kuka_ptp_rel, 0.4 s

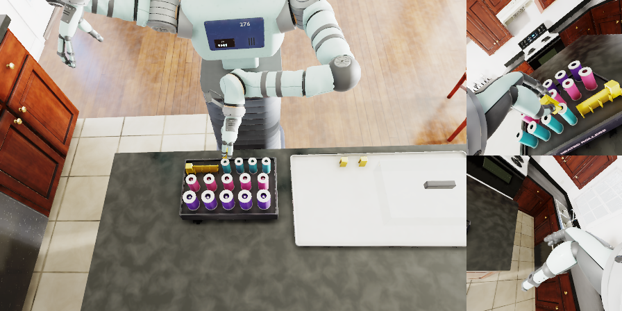R joints 150 100 -93 114 -143 149 -171, 327 -358 466, 0 0 -100, 83 -56 0, 81, tips 13 -10 103, 18 89 104, 3 90 105. L joints 95 36 -82 117 73 -101 145, 458 -35 159, 21 -20 -96, -98 -5 -20, 13, tips 13 -26 104, 18 -51 105, 3 -52 105. Torso joints 303. Base. Camera 952 82 1046, -47 -9 -88, -2 100 -10

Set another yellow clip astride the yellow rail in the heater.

R: PTP_REL {A1 -0.02, A2 -0.15, A3 0.04, A4 0.08, A5 0.05, A6 0.04, A7 0.18}
L: PTP_REL {A1 1.90, A2 -13.92, A3 0.38, A4 -14.74, A5 -0.67, A6 2.55, A7 -0.35}
L: GRIP(0.1)
L: SET_thumb({thumb_x 1.0, thumb_y -0.3, thumb_z -0.5})
